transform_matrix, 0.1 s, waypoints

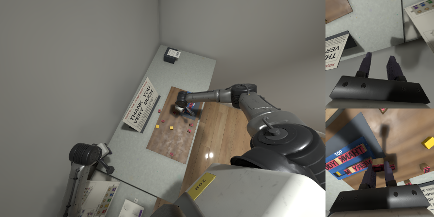R 365 -359 94, -11 -4 -99, -17 98 -2, 23. L 400 190 298, 0 0 -100, 0 100 0, 40. Base. Head -40 69. Camera 203 -36 966, 28 -23 -93, -64 -77 0
right matrix: -0.979 -0.173 -0.111 0.365 -0.169 0.985 -0.044 -0.359 0.117 -0.025 -0.993 0.094; gripper: 0.023
left matrix: -1.000 -0.001 0.000 0.400 -0.001 1.000 0.001 0.190 0.000 0.001 -1.000 0.298; gripper: 0.040
base: 0.000 0.000 0.000
head: -0.694 1.199

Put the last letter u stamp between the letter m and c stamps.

right matrix: -0.853 0.506 -0.126 0.400 0.516 0.854 -0.061 -0.437 0.077 -0.117 -0.990 0.095; gripper: 0.000
left matrix: -1.000 -0.001 0.000 0.400 -0.001 1.000 0.000 0.190 0.000 0.000 -1.000 0.299
base: 0.000 -0.001 0.000
head: -0.687 1.198
